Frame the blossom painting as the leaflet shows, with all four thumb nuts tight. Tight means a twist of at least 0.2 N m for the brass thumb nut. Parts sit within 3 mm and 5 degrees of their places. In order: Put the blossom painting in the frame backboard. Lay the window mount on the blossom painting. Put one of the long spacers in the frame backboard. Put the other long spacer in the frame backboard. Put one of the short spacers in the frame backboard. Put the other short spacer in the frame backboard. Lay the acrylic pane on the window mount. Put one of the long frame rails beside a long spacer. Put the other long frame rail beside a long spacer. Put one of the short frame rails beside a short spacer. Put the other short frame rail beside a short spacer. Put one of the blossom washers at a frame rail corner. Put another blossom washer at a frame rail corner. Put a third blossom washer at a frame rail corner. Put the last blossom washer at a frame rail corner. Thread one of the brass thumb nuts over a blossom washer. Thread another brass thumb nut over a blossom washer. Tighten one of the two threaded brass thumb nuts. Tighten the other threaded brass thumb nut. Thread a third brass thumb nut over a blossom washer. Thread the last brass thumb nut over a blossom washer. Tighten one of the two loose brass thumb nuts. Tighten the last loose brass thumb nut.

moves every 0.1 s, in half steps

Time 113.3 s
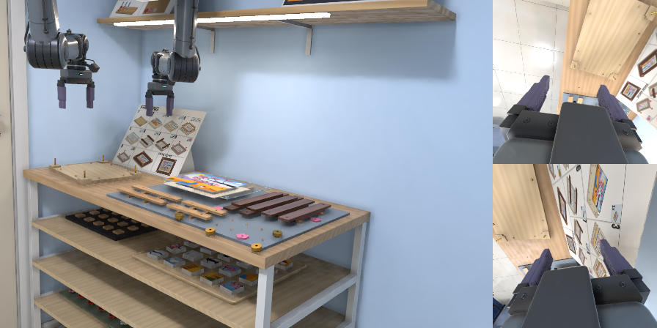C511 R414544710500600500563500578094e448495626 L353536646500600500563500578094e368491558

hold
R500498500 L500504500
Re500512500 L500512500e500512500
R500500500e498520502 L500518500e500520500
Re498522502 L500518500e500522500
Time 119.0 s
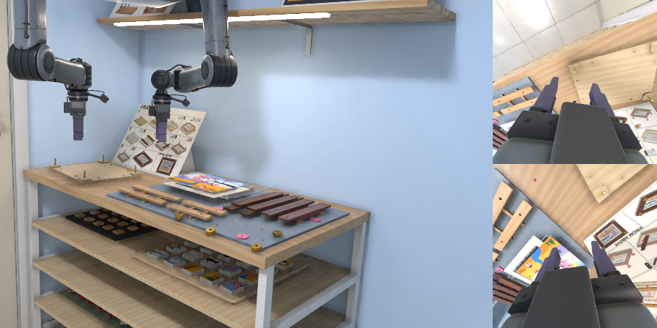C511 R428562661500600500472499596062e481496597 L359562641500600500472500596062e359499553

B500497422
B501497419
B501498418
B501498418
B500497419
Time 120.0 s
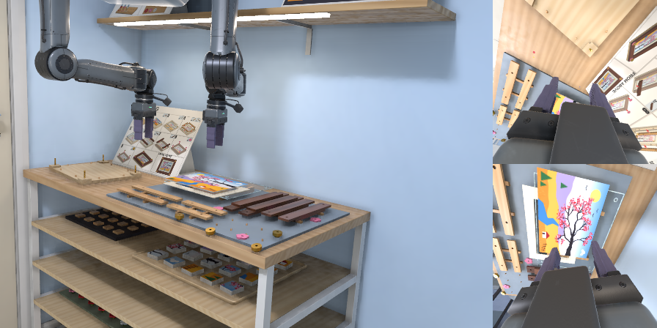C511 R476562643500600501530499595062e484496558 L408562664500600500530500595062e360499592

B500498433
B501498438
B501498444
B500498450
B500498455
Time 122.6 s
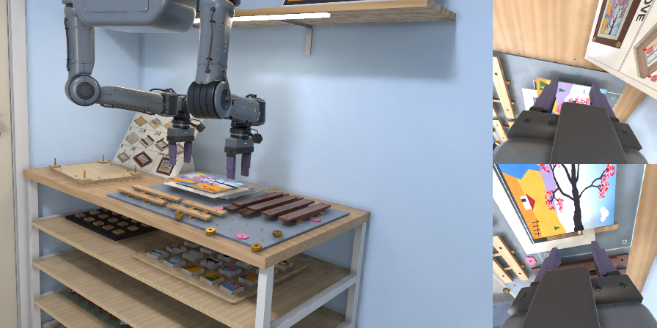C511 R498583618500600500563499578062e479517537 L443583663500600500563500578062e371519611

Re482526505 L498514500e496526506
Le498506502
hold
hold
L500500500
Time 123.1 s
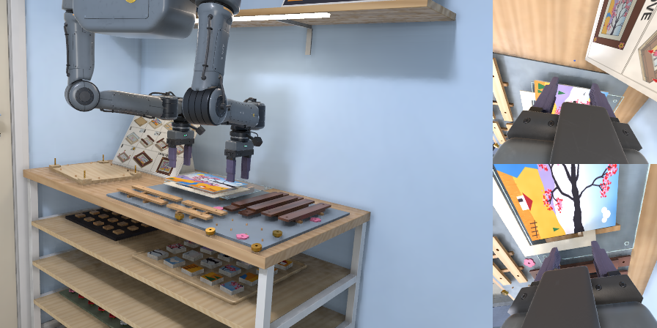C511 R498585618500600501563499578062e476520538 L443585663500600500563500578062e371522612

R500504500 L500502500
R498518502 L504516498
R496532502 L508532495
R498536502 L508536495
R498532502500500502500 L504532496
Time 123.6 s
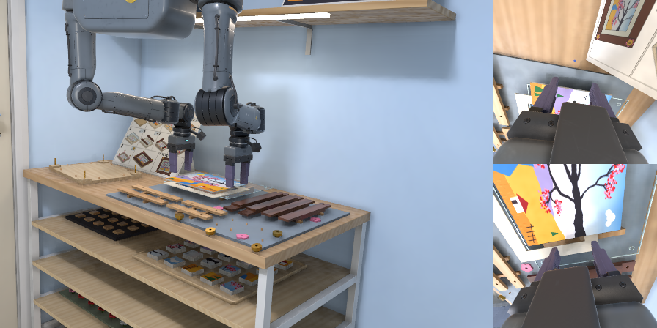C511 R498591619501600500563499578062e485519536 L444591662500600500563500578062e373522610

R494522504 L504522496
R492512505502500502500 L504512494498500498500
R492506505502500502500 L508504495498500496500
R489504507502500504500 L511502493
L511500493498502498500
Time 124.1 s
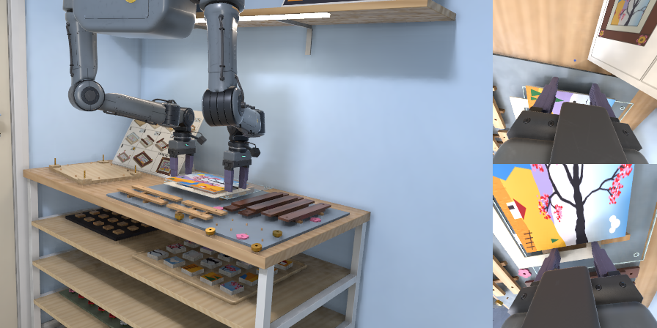C511 R497594619499600500563500578062e488519537 L445594661501600499562500578062e375522608

hold
L509500491
L509500491498500498500
R487502507504500504500
R487490509 L509488491
R487476507 L509474489
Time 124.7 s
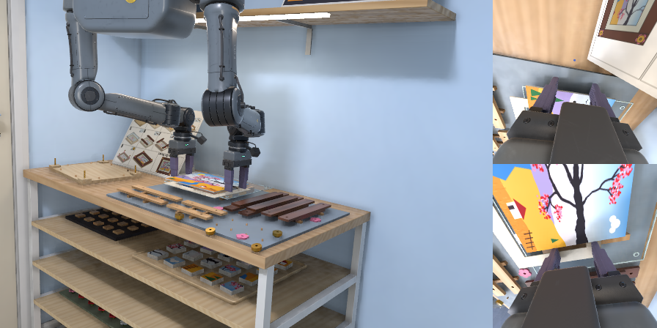C511 R497593619499600500563500578062e487520537 L445593661501600499563500578062e375522609

R484460501 L505458484
R479452491 L500452474
R470464472 L489464453
R461484455 L482482437
R463494451 L484492433
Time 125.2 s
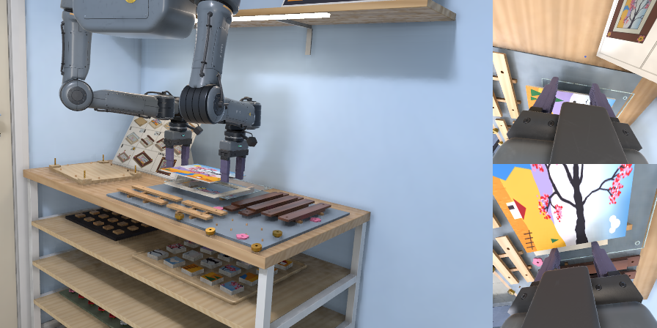C511 R493584612499600500563500578062e475518531 L441584654501600500562500578062e365522609

R467496460 L490496443
R474498476 L495498460
R477500488 L498498470
R484498497
R488498505 L509496489
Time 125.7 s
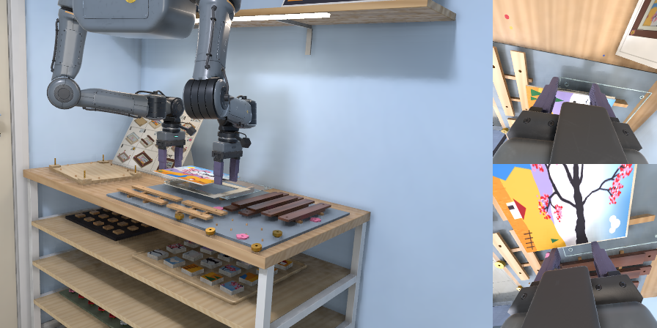C511 R489584604500600500563500578062e478514522 L437584646501600499563500578062e359521607

L509496491
hold
hold
B498505500
B495515500
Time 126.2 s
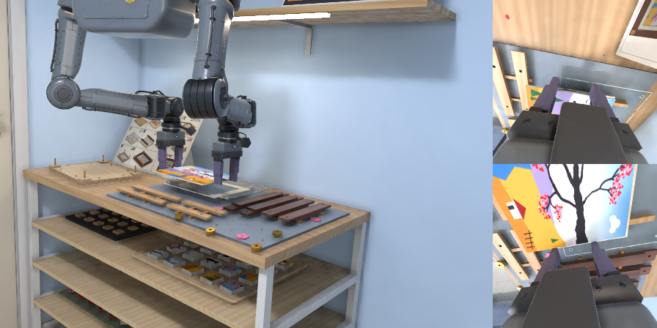C511 R489584604500600500563500578062e478514522 L437584646501600499563500578062e358521607

B492528500
B488539501
B485547501
B484553501
B483558500
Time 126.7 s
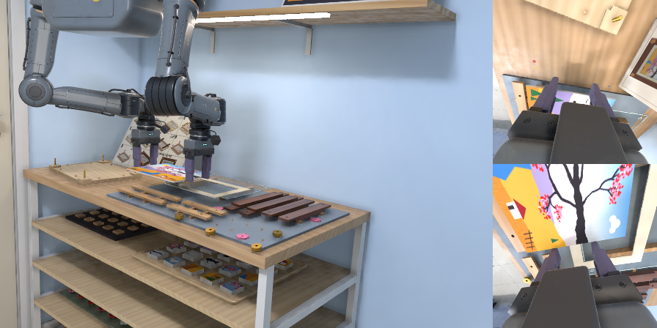C511 R466584608499600500562500578062e455514526 L414584649501600499562500578062e335521611

B482561500
B481560501
B482557501
B484552500
B486545500
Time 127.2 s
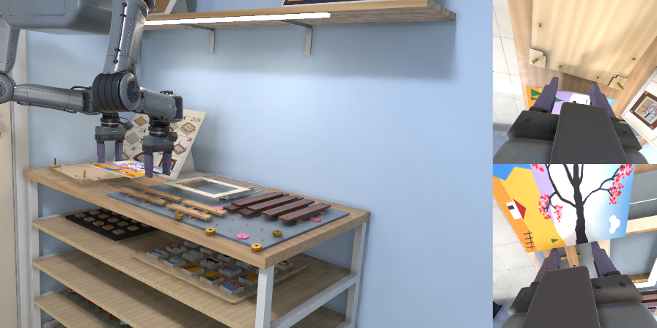C511 R432584613499600500562500578062e422514532 L380584655500600499562500578062e302521616

B489536501
B492525501
B496514500
hold
hold
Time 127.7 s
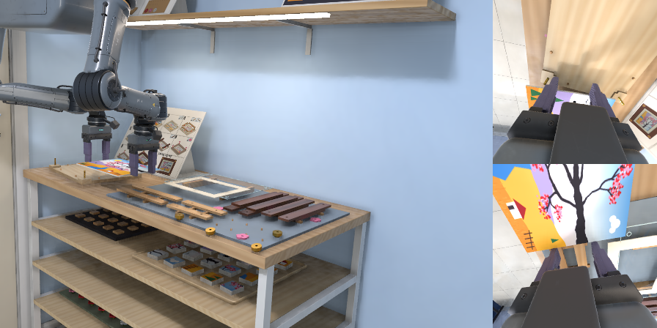C511 R420584616499600500562500578062e410514534 L367584657501600499562500578062e289521618

hold
hold
hold
hold
hold
R477498520 L500498504
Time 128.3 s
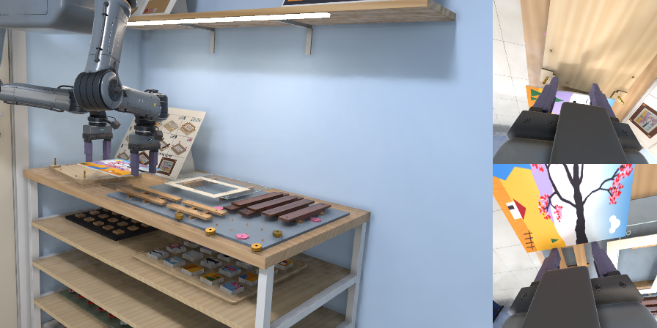C511 R420584616500600500562500578062e410514534 L368584657501600499562500578062e290521618

R464498534504502504500 L489498521498502496500
R449498551504504504500 L475496540498504496500
R440498564504504504500 L466496552496504498500
R433496572504504504500 L460498559496504498500
R431496574504504504500 L458500563498504496500
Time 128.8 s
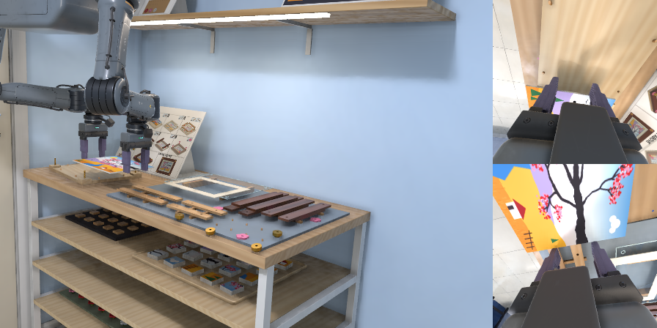C511 R409584627500600500565500576062e413518543 L359584671501600499565500576062e291521614

R429496571504504504500 L458500561498504496500
R431496572504504504500 L458498561498506498500
R431496574504504504500 L458498563
R431494576504504504500 L458500563498504498500
R429494573506506506500 L458500563496506498500
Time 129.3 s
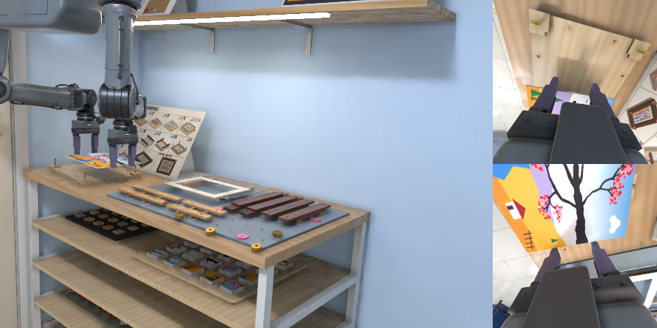C511 R393585645500600500568500573062e414522561 L345584690501600499568500573062e297521615

R431496572506506506500 L458502561496506498500
R437504568504504504500 L462510556498504498500
R444516560504504504500 L469522546498504498500
R461532542 L484538525
R478542523 L500550504
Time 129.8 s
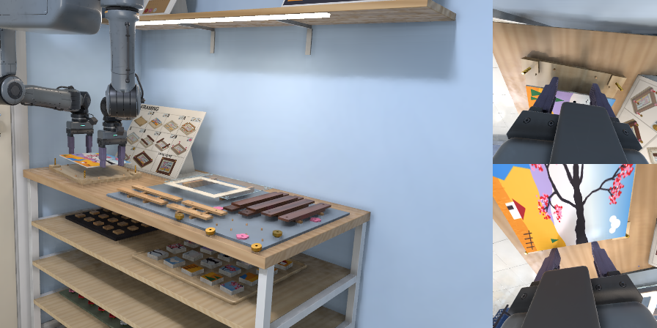C511 R381589659500600500571500571062e414522578 L333588706501600499571500570062e304522622

R487536511 L509544491
R487522509 L509530491
R487508513
L509504491
hold
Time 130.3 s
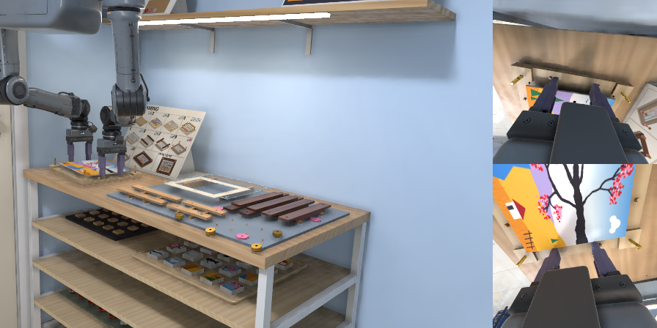C511 R380596659500600500571500571062e417521581 L333595706501600500571500571062e306522622

L509502491
hold
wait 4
R487492511504502502500 L509504493494502496500
R487492511502502500500 L511506493494502494500
L511506493
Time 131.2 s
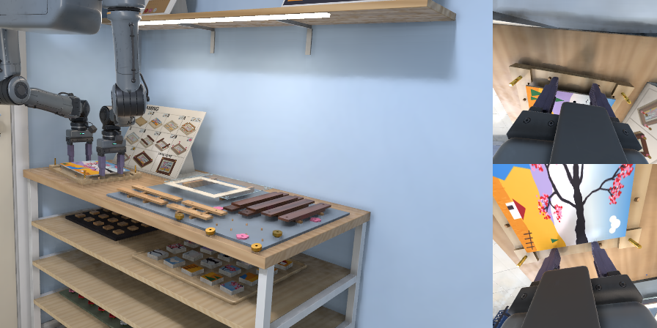C511 R380596659501600499571500570062e416521581 L333596707502600499571499570062e308522623

R487496511 L509506491
R487500509 L509508491
R489504509 L509512491
R489504511 L511512491
R489506511 L511510491
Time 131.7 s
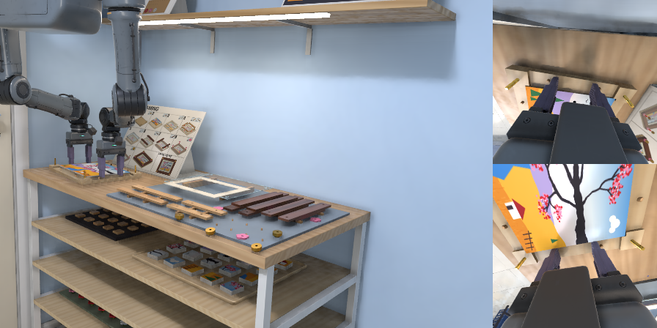C511 R380598659501600499571500570062e417521582 L333598707502600499571499570062e309522623

hold
L509504491
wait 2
R494494504 L502504498
R500492500 L498500504
R502476498 L496480506
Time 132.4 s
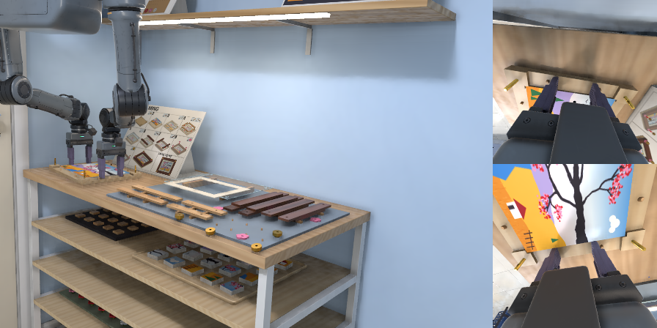C511 R380598659500600500571500570062e417521581 L333599707503600498572500570062e309522624

R504460496 L496458506
R502450496 L496444502
R500448498 L498444500
R500458500 L500456500
R500472502 L500472500
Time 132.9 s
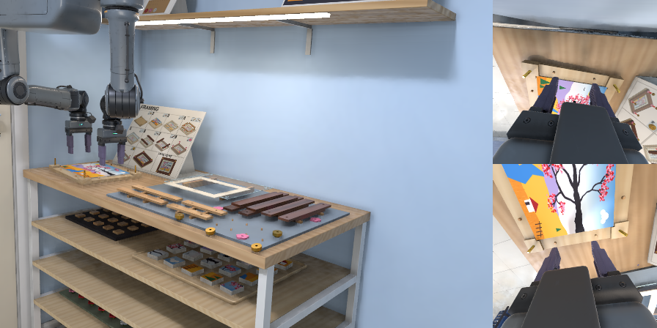C511 R381586658499600501571500570062e413522576 L332586707503600498571499570062e306522623

R500488500 L502486500
hold
R500500500
hold
B500499500
B500494500
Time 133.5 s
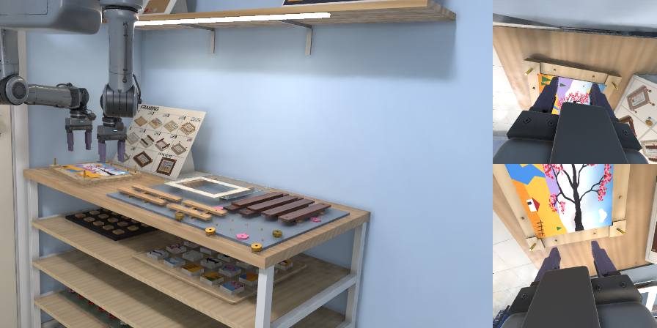C511 R381584658499600501571500570062e412522576 L333584707503600497571500570062e306522623

L500500500 B501486500
B501476500
B501466500
B501457500
B501449499
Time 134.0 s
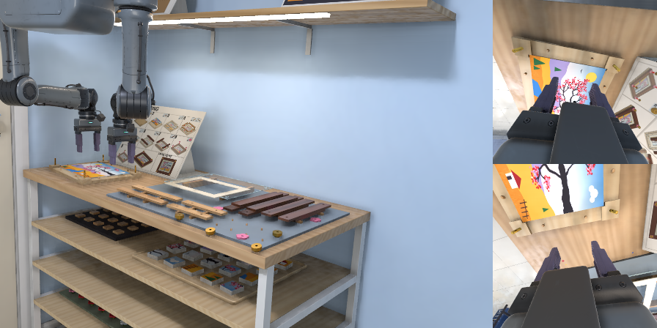C511 R394584652499600501571500570062e425522570 L346584701503600497571500570062e319522617

B502443499
B502438500
B502436500
B502434499
B502434499
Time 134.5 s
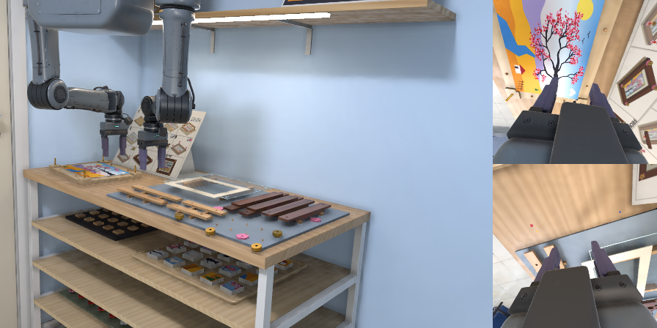C511 R425584637500600501572500570062e456522555 L377584687503600497572500570062e351522602

B502435500
R500500500 B502438500
B501442500
B501448500
B501456499
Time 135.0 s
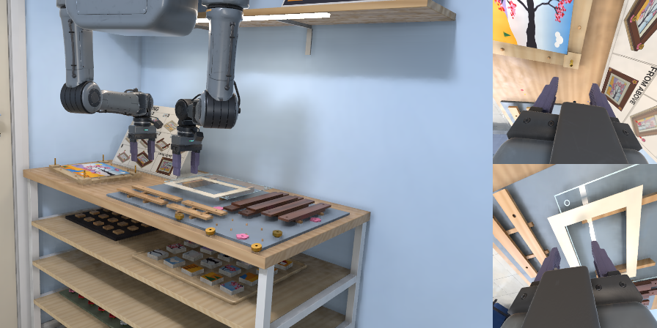C511 R456584623500600501572500570062e487522541 L408584673503600497572500570062e381522588

B501464499
B501473500
B501483500
hold
hold
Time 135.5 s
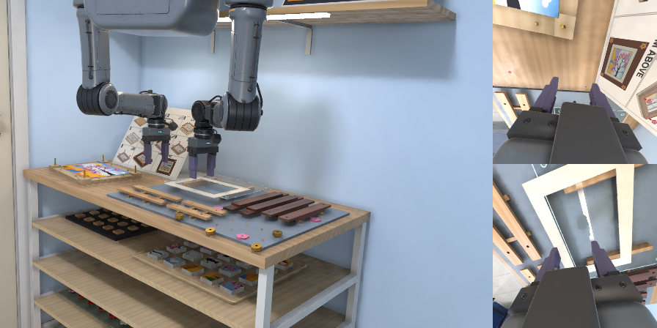C511 R468584618500600501572500570062e498522535 L420584667503600497572500570062e392522583

hold
hold
hold
hold
hold
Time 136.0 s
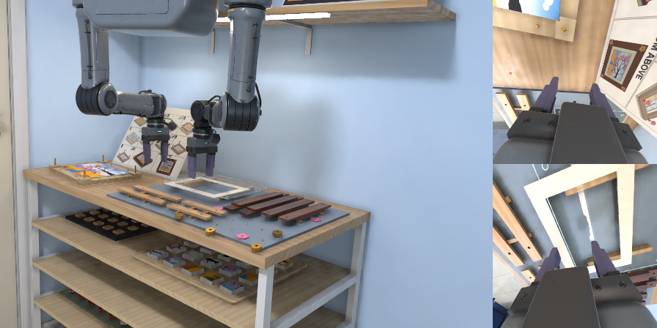C511 R467584618499600501572500570062e498522535 L419584668503600497572500570062e392522583

R516500493500498500500 L513502489500498500500
R539500483500496500500 L530502478500496502500
R564500470500494500500 L549504463502494502500
R582502465498490500500 L561504454502490502500
R591502462498490500500 L566506448502490502500
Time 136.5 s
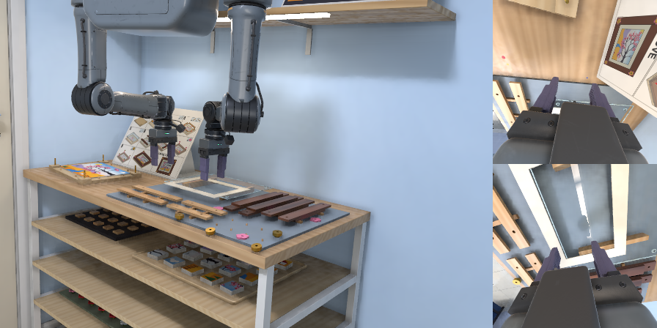C511 R478584614499600501569500572062e499522528 L427584662502600498569500572062e390522581

R591500462500490498500 L565504452502490502500
R578500465500492498500 L557504458502492502500
R562502474498494500500 L548504465502494502500
R537506484498496500500 L534502476500494500500
R518510493 L521502485
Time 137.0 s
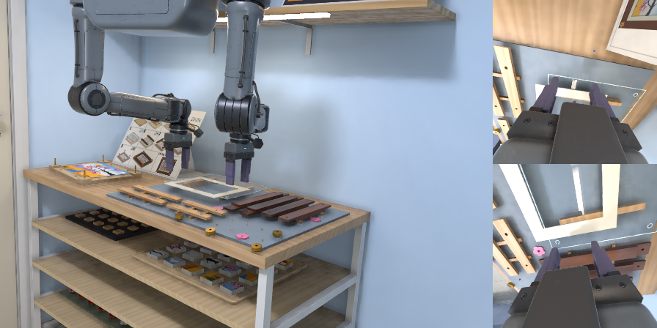C511 R499585604499600500563501578062e497522519 L443586650500600500562500578062e387522581

R510508497 L513500491500500500500
R504504500 L504500496
hold
hold
R496516502502498500500 L504518496
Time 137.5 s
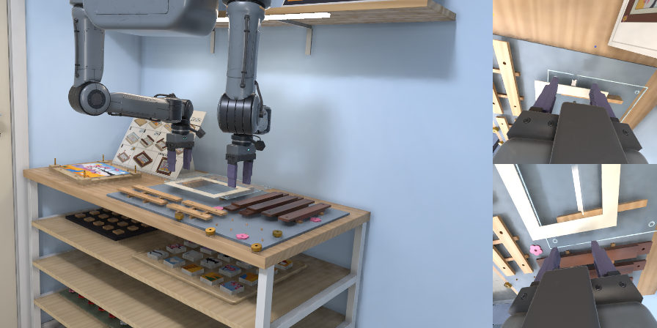C511 R500586604500600499563501578062e499522519 L445586649500600500562500578062e387522581

R494532506 L506534494
R498536502 L508536495
R498530502 L504530498500502500500
R494520504 L504520498500502498500
R491510507502500502500 L506510494498500498500
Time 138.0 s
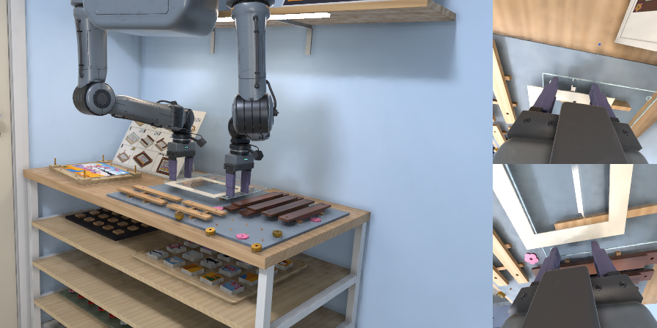C511 R499594605500600500562500578062e507521521 L446594648501600500563500578062e392522579

R491504507504500502500 L507504492498500498500
R487502507504500504500 L511502491498500496500
R487502507
hold
hold
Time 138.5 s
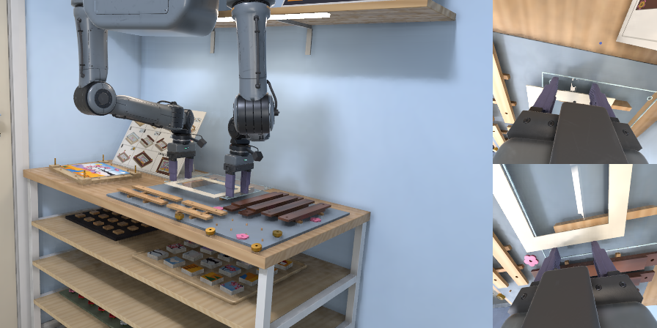C511 R499594606499600501562500578062e508521521 L447594647501600500563500578062e392522579

R487488507 L511488491
R487472507 L511474491
R485460509 L511462491
R485456509 L511456491
R487462509 L511464491
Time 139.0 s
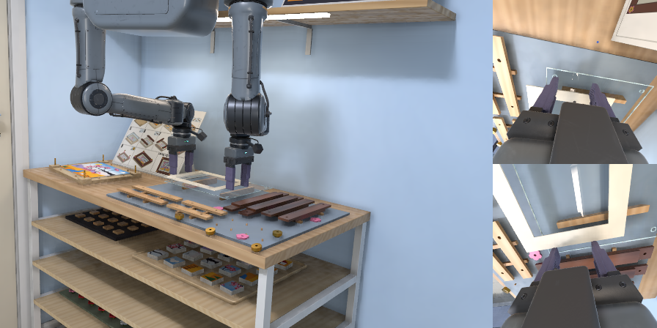C511 R499588605500600501563500578062e501522520 L446588647501600500563500578062e388522581

R487474509 L511476491
R489486507 L513486491
hold
hold
hold
B500503500
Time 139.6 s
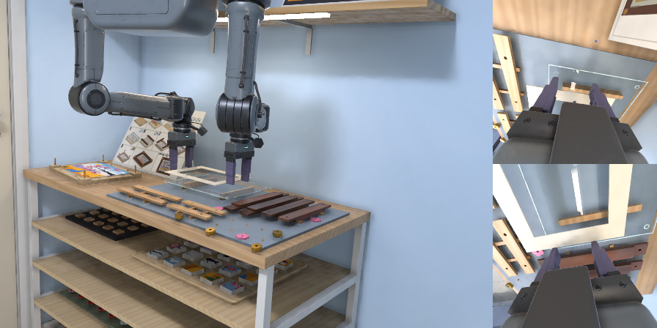C511 R499584605500600501563500578062e498522520 L447584647501600500563500578062e387522581

B500510500
B499519500
B499530500
B499539500
R483498511 B499547500
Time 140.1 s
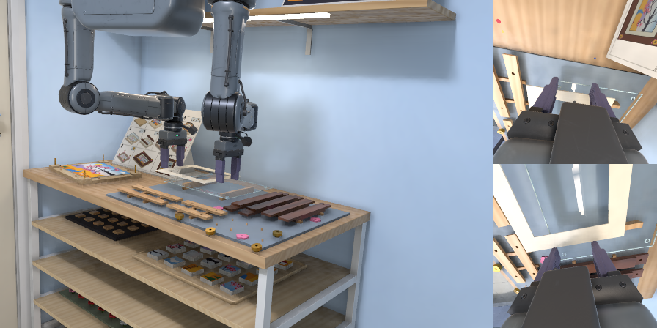C511 R488584610500600501563500578062e486522525 L436584652501600500563500578062e376522587

B498554500
B498560500
B498564500
B498566500
B498567500
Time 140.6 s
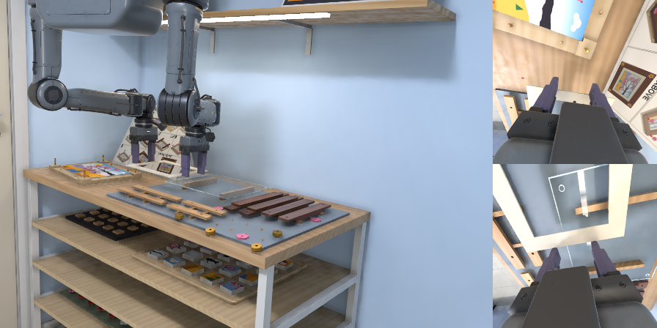C511 R457584625500600501563500578062e456522539 L405584667501600500563500578062e346522601

B498566500
B499563500
B499559500
B498554500
B498548500
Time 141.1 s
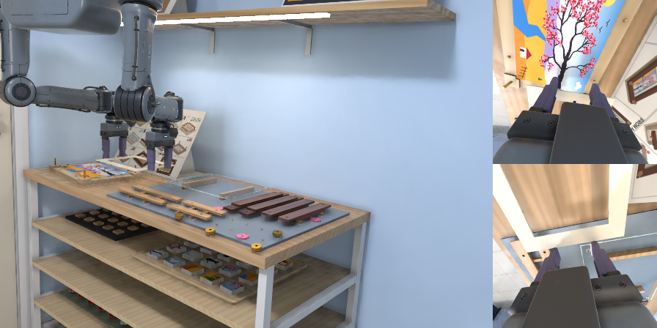C511 R426584640500600501563500578062e425522554 L374584681501600500563500578062e315522615

B499540500
B499531500
B500521500
B500511500
hold
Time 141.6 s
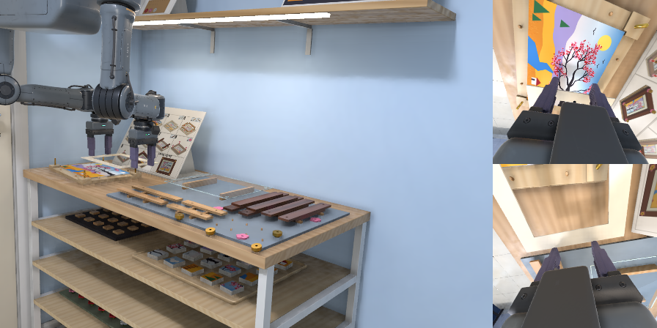C511 R412584646500600501563500578062e412522560 L360584688501600500563500578062e301522622

hold
hold
hold
hold
hold
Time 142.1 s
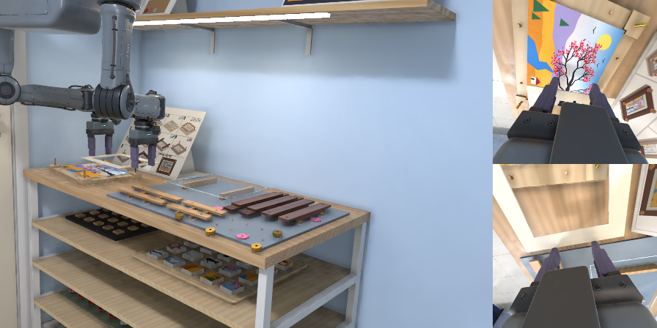C511 R413584646500600501563500578062e412522560 L360584687501600500563500578062e301522622

hold
R471498516504500504500 L496500500496502498500
R450498523504502504500 L479500513496504498500
R428496533504504504500 L460498525496506496500
R413496538504506504500 L446498532498508496500
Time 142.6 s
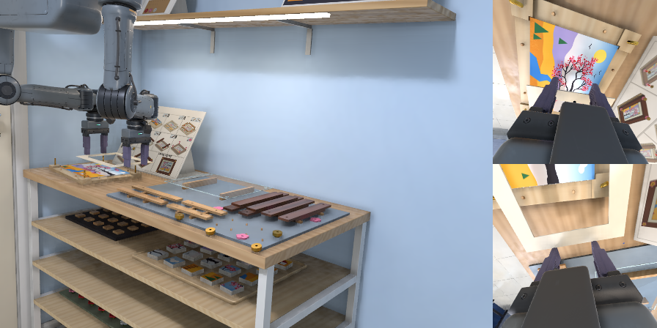C511 R403584650500600500565500576062e413522563 L352584693501600499565500576062e301522621

R407496542504506504500 L439500536498508498500
R405496544504506504500 L439502538496508498500
R407500544504508504500 L441506538496508498500
R413508538506506504500 L448514533496508498500
R438528530506504504500 L467534518
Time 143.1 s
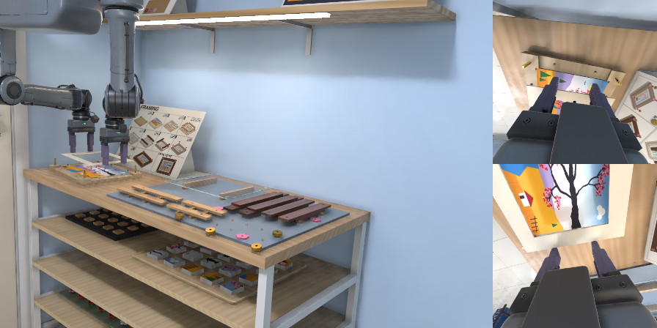C511 R382587658501600500571499571062e413522575 L335586705501600499571500571062e303522621

R465544520 L488550503
R481538513 L505546492
R485524511 L509532491
R485510511 L509516491
hold
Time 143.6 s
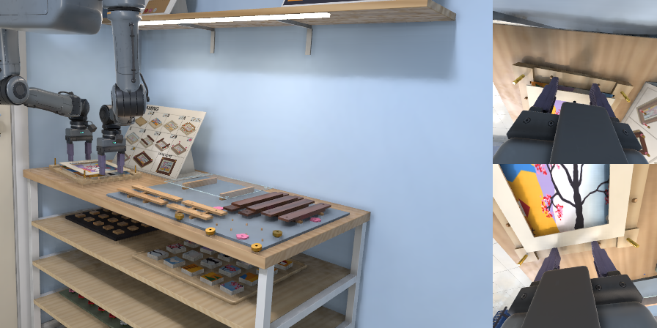C511 R380595659500600500571499571062e416521580 L333594706501600500571500571062e307522622

hold
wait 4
R489496511504500504500 L513506491494502496500
R489496511502500502500 L513512493
R489498513 L513510493
R487500511 L511508493
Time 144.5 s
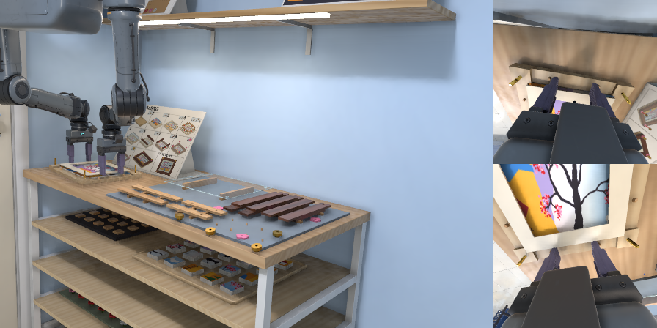C511 R380596659501600499571500570062e416521581 L333596707502600499571500570062e308522623

R487504509 L511510491
R489506509 L511512489
L511510491
R487496511
R487496511
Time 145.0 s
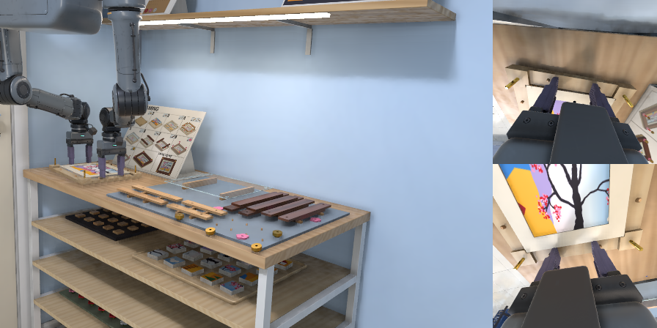C511 R380598659501600499571500570062e417521582 L333598707502600499571500570062e309522623

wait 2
R494496504 L502504496
R500492500 L498500502
R502478496 L496482504
R504464494 L496460506
R500452498 L496448502
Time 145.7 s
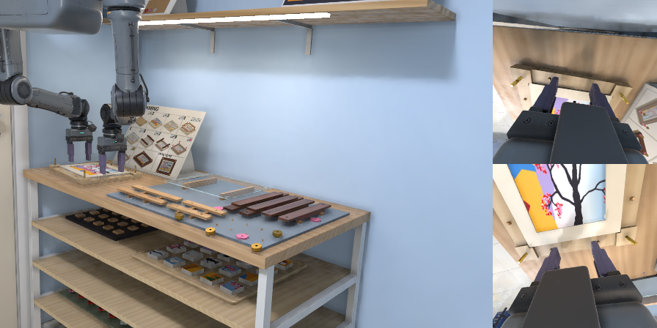C511 R381594659500600501571500571062e416522578 L333595707503600497571500570062e309522623

R500450500 L498446500
R500460500 L500458500
R500474500 L502472500
R500488500 L500486500
hold
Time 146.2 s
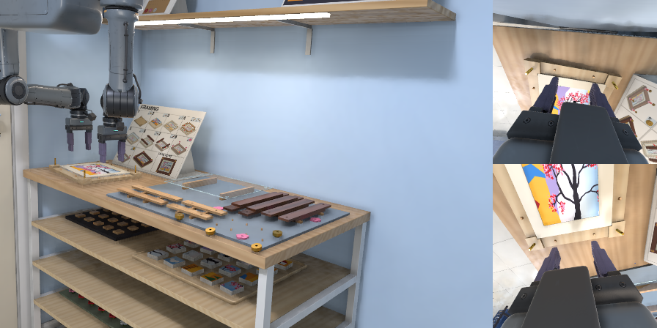C511 R381584658499600501571500571062e412522576 L333584707503600497571500570062e305522623

R500500500
hold
B500499500
B497494497
B492484491
B486472485
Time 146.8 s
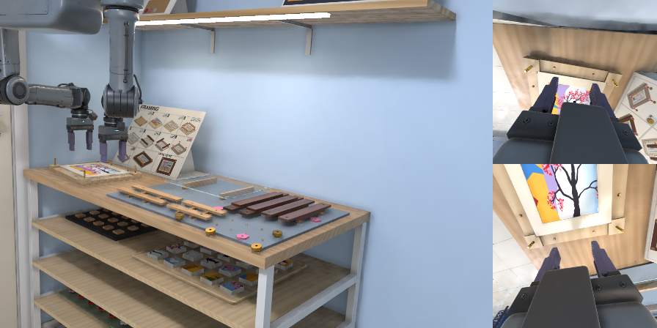C511 R383584656499600501572500570062e414522572 L335583706503600497572500569062e308522621

B480462481
B476455477
B473449473
B472446471
B471445471
